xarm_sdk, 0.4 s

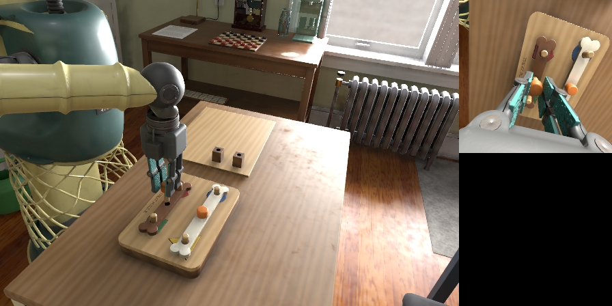R 632 -190 111, 0 0 -100, 98 20 0, 22. Camera 1048 -632 597, -42 72 -55, 84 54 6
arm.set_servo_cartesian([632.2, -190.4, 111.0, 179.9, 0.3, 101.6])
arm.set_gripper_position(168)

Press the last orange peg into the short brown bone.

arm.set_servo_cartesian([631.6, -190.7, 108.2, 179.9, 0.0, 101.6])
arm.set_gripper_position(101)
